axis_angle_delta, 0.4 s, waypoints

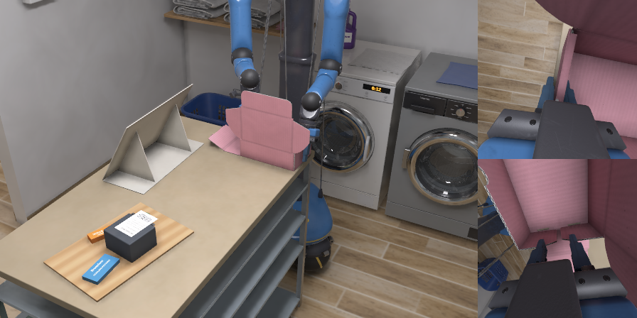R 468 -1 86, -1 0 -100, 99 -11 -1, 44. L 502 233 23, 41 1 -91, -9 -99 -5, 16. Base. Camera 2318 763 1169, -78 -34 -52, -40 92 -1

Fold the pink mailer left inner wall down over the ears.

right position: -0.3 -1.6 1.1; rotation: 0.00 -0.02 -1.00 3.4; gripper: 3.9
left position: 0.1 0.0 -0.2; rotation: 0.39 -0.88 0.26 1.1; gripper: 1.4
base: 0.0 0.0 0.0
